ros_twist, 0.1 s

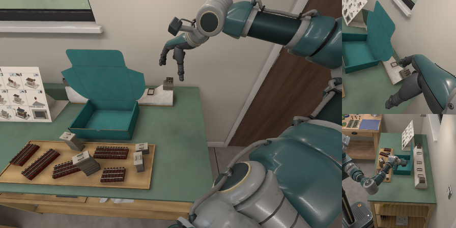R 462 -378 352, 10 10 -99, 99 -10 9, 96, tips 15 -12 123, 24 105 124, 6 106 125, -10 40 66, -22 39 59. Base. Head -42 46. Camera 111 -60 606, 52 -46 -72, -67 -74 0

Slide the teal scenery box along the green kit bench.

twist: {linear: {x: 0.018, y: -0.045, z: -0.136}, angular: {x: 0.10, y: -0.01, z: 0.12}}
gripper: {position: 0.096}
thumb: {thumb_x: 0.000, thumb_y: 0.000, thumb_z: 0.000}
index: {index_x: 0.000, index_y: 0.000, index_z: 0.000}
middle: {middle_x: 0.000, middle_y: 0.000, middle_z: 0.000}
ring: {ring_x: 0.000, ring_y: 0.000, ring_z: 0.000}
little: {little_x: 0.000, little_y: 0.000, little_z: 0.000}
cmd_vel: {linear: {x: 0.000, y: 0.000}, angular: {z: 0.00}}
head: {pan: 0.00, tilt: 0.00}
